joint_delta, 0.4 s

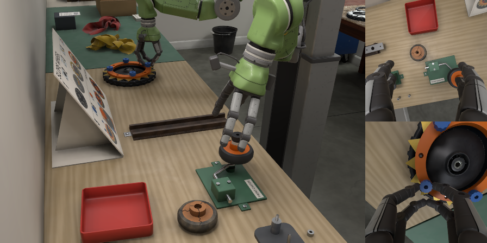R joints 24 -16 27 87 138 123 145, 384 -327 875, 0 1 -100, 86 -51 -1, 20, tips 18 -18 147, 18 18 147, -18 7 143, -18 -6 143. L joints 55 12 11 101 138 147 149, 399 527 1030, 32 -1 -95, -26 -96 -8, 126, tips 18 74 147, 18 -74 147, -18 -74 147, -18 74 147. Torso joints 848. Base. Camera 706 1192 1438, -26 -84 -48, -96 29 1

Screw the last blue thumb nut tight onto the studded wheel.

R499500488514498503621505t500497501i500503500m500502500r500497500 B500500500
